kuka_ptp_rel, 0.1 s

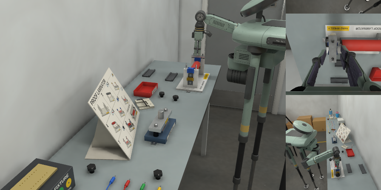R joints 84 109 -65 102 114 -108 6, 613 -212 178, 2 -1 -100, -34 94 -2, 42. Torso joints 562. Base. Camera -362 1529 735, 59 -69 -41, -77 -64 -3

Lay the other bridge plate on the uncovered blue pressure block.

PTP_REL {A1 -0.07, A2 0.96, A3 1.88, A4 3.56, A5 -0.99, A6 2.99, A7 2.36}
